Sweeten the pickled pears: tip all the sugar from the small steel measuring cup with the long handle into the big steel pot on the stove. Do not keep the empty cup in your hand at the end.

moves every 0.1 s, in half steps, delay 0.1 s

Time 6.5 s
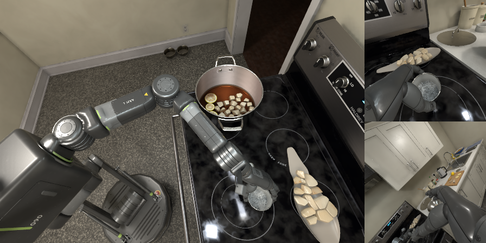C561 R409579200583517553555495416096t515488623i521606624m504606625r487607622l472604602e321618142 L543683268500588453400500500070t515493625i521409625m504409625r488413622l473414610e469630351

L497410525e490470522
L497402539500498500500
L495404551500496500500
L497408563500496500500
L497420572500496500500
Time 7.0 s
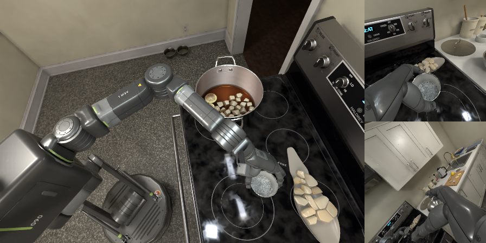C561 R409579200583517553555495416096t515488623i521606624m504606625r487607622l472604602e322618142 L543659277501588453400500498070t515493625i521409625m504409625r488414622l473416610e465624357

L495424580500494500500
L494434586500494500500
L494440590500494500500
L494448595502494501500
L494452599502494501500
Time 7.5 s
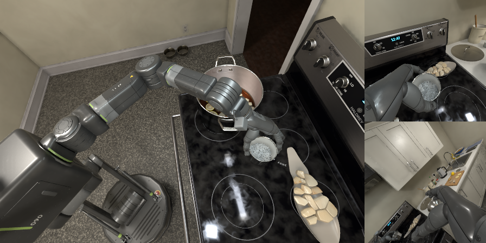C561 R409579200583517553555495416096t515488623i521606624m504606625r487607622l472604602e322618142 L542642300503588453400500493070t515493625i521409625m504409625r488414622l473415610e457622367

L495458602500494500500
L495466602500496500500
L495472604500496500500
L495474604500496500500t500481498l499497499
L495480602501496498500
